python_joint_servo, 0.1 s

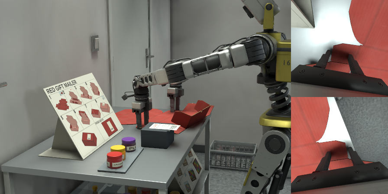R joints 77 22 -98 54 91 -70 32, 565 -174 834, 0 6 -100, 0 -100 -6, 55. L joints 73 24 -90 55 83 -74 32, 563 180 834, 0 -5 -100, 0 -100 5, 56. Torso joints 445. Base. Camera -383 1809 1355, 49 -85 -20, -87 -49 -2
right.servo_j([1.339, 0.390, -1.713, 0.940, 1.580, -1.230, 0.552])
right.gripper.move(0.055)
left.servo_j([1.272, 0.414, -1.564, 0.961, 1.453, -1.293, 0.559])
left.gripper.move(0.056)
torso.move(0.445)
base.move(0.000, 0.000, 0.000)

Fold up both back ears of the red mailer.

right.servo_j([1.337, 0.376, -1.707, 0.936, 1.583, -1.228, 0.557])
left.servo_j([1.269, 0.401, -1.560, 0.960, 1.457, -1.290, 0.565])
left.gripper.move(0.055)
